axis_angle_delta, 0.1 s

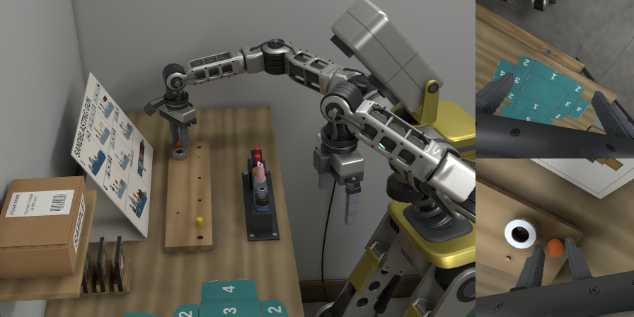R 463 -535 43, 0 0 -100, 41 -91 0, 30. L 350 270 355, 0 0 -100, 0 100 0, 110. Camera 891 1368 1244, -25 -80 -55, -95 32 -3

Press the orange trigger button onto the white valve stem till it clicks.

right position: 0.0 0.0 -0.4; rotation: 0.23 -0.95 -0.22 0.1
